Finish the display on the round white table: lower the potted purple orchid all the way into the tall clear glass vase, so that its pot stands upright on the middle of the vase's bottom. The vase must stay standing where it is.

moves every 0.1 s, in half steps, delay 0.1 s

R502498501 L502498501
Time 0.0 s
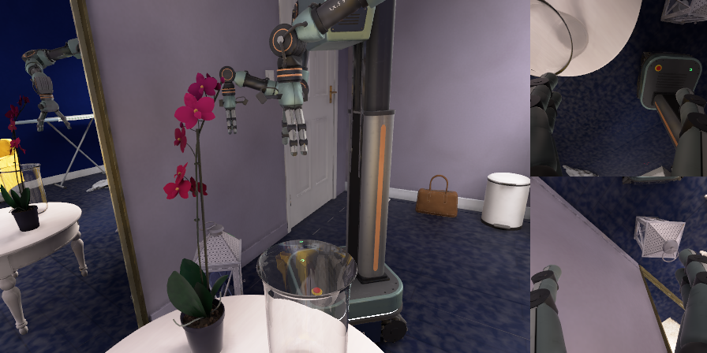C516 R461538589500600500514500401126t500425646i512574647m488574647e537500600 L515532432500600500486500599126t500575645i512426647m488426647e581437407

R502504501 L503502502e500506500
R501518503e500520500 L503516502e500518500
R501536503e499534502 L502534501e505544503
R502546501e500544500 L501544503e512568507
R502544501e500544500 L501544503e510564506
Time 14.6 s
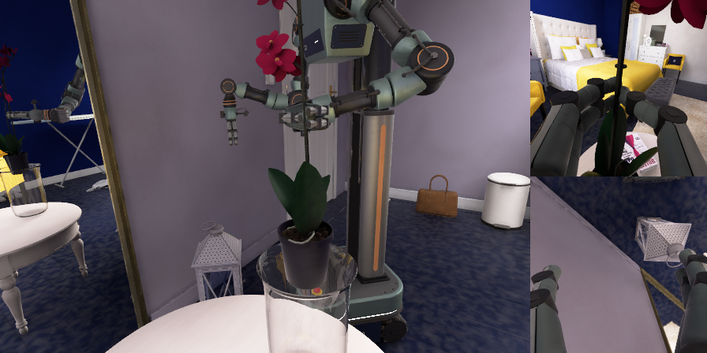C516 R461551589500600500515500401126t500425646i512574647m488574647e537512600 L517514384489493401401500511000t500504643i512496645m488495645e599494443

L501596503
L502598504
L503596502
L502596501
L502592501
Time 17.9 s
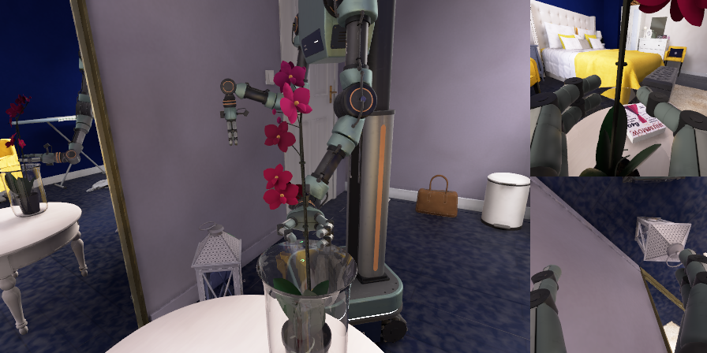C516 R461551589500600500515500401126t500425646i512574647m488574647e537512600 L517572386489492401401500511047t500533645i512469647m488469647e564511465

L508494549
L508492563
L511490574t500501500
L511488582
L512482584
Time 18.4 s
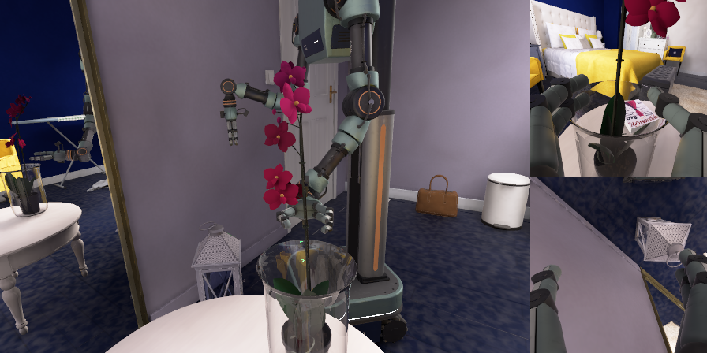C516 R461551589500600500515500401126t500425646i512574647m488574647e537512600 L519571402489493401401500511065t500542645i512459647m488459647e572513473

L511480582
L510482569
L508484552
L504488535
L504492521
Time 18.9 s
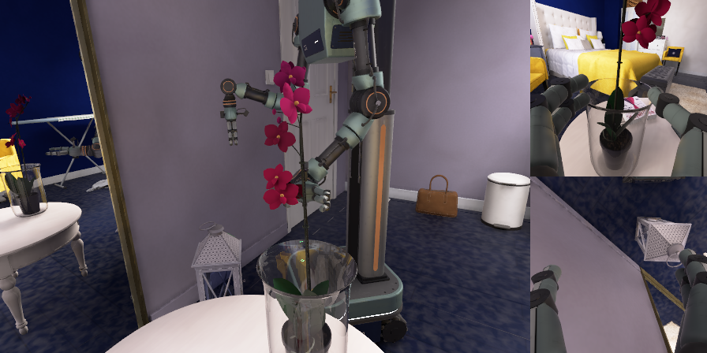C516 R461551589500600500515500401126t500425646i512574647m488574647e537512600 L522567420489493401401500511066t500542645i512459647m488459647e581512485

hold
L502498504
hold
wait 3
L501500498
hold
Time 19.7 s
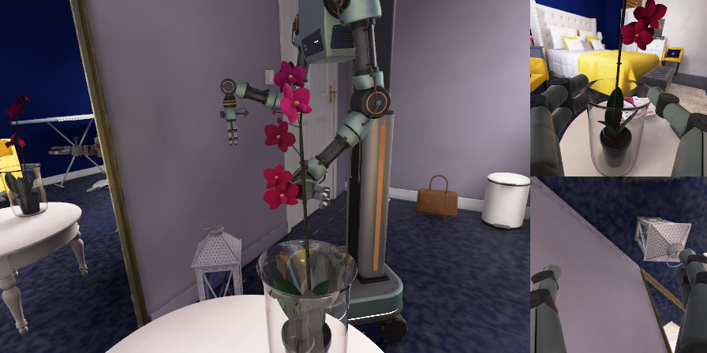C516 R461551589500600500515500401126t500425646i512574647m488574647e537512600 L522566422489492401401500511066t500542645i512459647m488459647e582512487

L501500498
hold
hold
hold
hold
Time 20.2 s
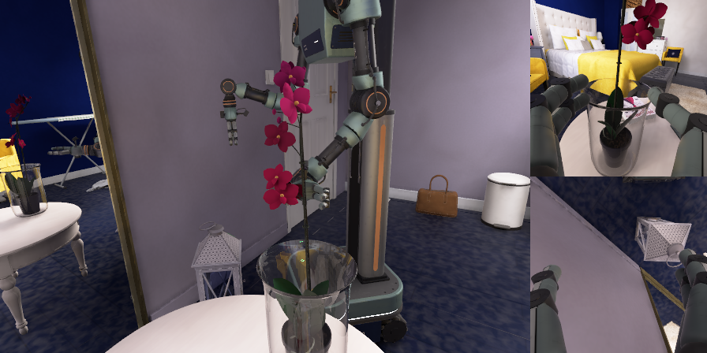C516 R461551589500600500515500401126t500425646i512574647m488574647e537512600 L522566421489492401401500511066t500542645i512459647m488459647e582512487

hold
hold
hold
hold
hold
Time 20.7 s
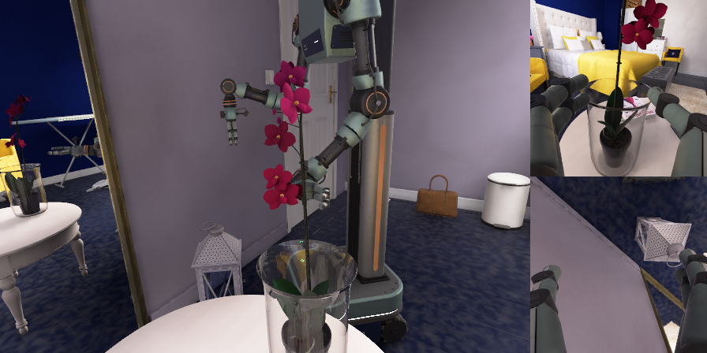C516 R461551589500600500515500401126t500425646i512574647m488574647e537512600 L522566421489492401401500511066t500542645i512459647m488459647e582512487

done
